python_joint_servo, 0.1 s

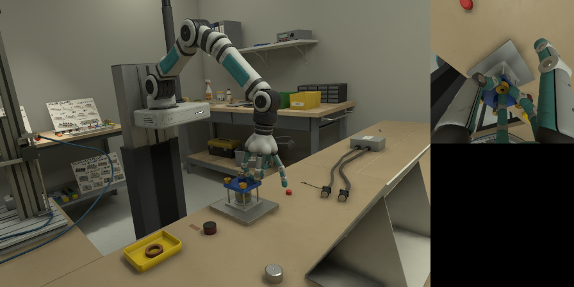R joints 5 52 81 -8 54 95, 649 -82 117, -13 -11 -99, -9 -99 12, 20, tips 0 -17 146, 89 -29 145, 11 15 146, -11 16 147, -90 -29 145. Torso joints 741. Camera 1165 -801 465, -68 70 -25, 73 68 -8
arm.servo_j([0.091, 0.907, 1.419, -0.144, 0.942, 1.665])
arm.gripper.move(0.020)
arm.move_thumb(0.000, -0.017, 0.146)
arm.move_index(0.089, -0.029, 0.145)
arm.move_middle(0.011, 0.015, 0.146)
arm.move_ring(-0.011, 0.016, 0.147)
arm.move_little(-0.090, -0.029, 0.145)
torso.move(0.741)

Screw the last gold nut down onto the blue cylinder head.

arm.servo_j([0.090, 0.911, 1.414, -0.148, 0.945, 2.120])
arm.gripper.move(0.005)
arm.move_thumb(0.000, -0.008, 0.142)
arm.move_middle(0.007, 0.009, 0.143)
arm.move_ring(-0.007, 0.008, 0.143)
arm.move_little(-0.089, -0.029, 0.145)
